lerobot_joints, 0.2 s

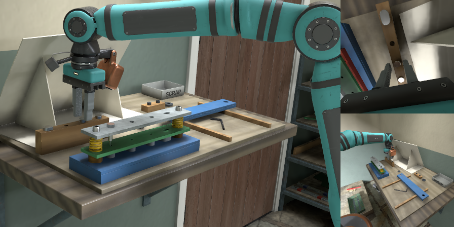R joints -52 13 86 0 81 118, 510 576 90, 0 0 -100, 91 41 0, 32. Base. Camera -734 896 493, 87 -39 -29, -39 -92 7
{"j1.pos": -52.0, "j2.pos": 13.0, "j3.pos": 86.1, "j4.pos": 0.1, "j5.pos": 80.6, "j6.pos": 117.5, "grip.pos": 29, "forward.pos": 0.0, "left.pos": 0.0, "turn_left.pos": 0.0}

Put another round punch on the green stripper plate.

{"j1.pos": -52.0, "j2.pos": 13.2, "j3.pos": 86.8, "j4.pos": 0.1, "j5.pos": 79.7, "j6.pos": 117.6, "grip.pos": 29, "forward.pos": 0.0, "left.pos": -0.1, "turn_left.pos": 0.0}
